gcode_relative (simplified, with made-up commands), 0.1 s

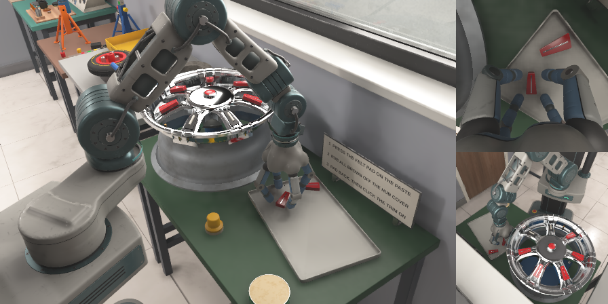R 537 -174 31, 0 0 -100, -58 -81 0, 58, tips 0 -38 158, 38 0 158, 0 38 158, -38 0 158. Base. Camera -168 -602 747, 62 53 -58, 61 -79 -7

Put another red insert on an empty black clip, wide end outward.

G91 G1 X0.2 Y-0.9 Z-3.3 A0.0 B0.0 C0.0 S57.3
